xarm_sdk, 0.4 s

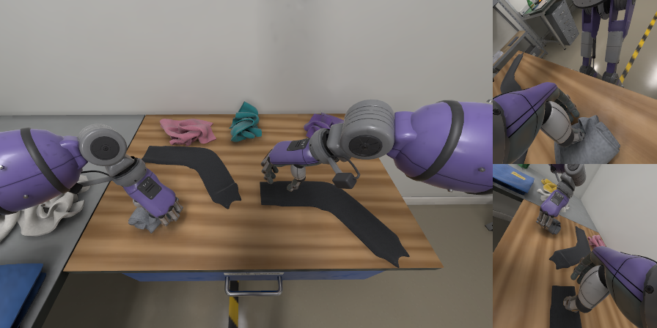R 436 -83 914, 1 1 -100, 49 87 1, 35, tips 15 22 125, 21 71 125, 4 71 125, -13 72 121. L 387 224 837, 11 23 -97, 43 87 26, 24, tips 15 -28 124, 21 -68 126, 4 -66 126, -13 -68 122. Base. Head 0 50. Camera 166 0 1302, 64 0 -77, 0 -100 0
right.set_servo_cartesian([435.9, -82.9, 914.1, 179.5, 0.1, 150.6])
right.set_gripper_position(306)
right.move_thumb(15.4, 21.7, 124.8)
right.move_index(20.8, 71.1, 125.1)
right.move_middle(4.0, 71.4, 125.2)
right.move_ring(-12.6, 71.5, 121.5)
left.set_servo_cartesian([387.0, 223.9, 836.8, 165.1, -0.3, 153.7])
left.set_gripper_position(214)
left.move_thumb(15.4, -27.8, 124.3)
left.move_index(20.8, -68.0, 125.6)
left.move_middle(3.8, -66.0, 125.5)
left.move_ring(-12.8, -67.6, 122.2)
base.move(0.0, 0.0, 0.0)
head.move(-0.1, 49.9)

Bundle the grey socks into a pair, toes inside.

right.set_servo_cartesian([436.1, -82.8, 913.7, 179.5, 0.1, 150.6])
right.set_gripper_position(308)
right.move_thumb(15.3, 21.5, 124.6)
right.move_middle(4.0, 71.3, 125.1)
right.move_ring(-12.6, 71.6, 121.4)
left.set_servo_cartesian([385.1, 219.8, 837.0, 165.1, -0.3, 153.8])
left.set_gripper_position(396)
left.move_thumb(14.4, -13.8, 124.3)
left.move_index(20.7, -72.1, 125.4)
left.move_middle(4.5, -73.4, 124.7)
left.move_ring(-12.8, -72.6, 121.2)
head.move(-0.1, 49.8)
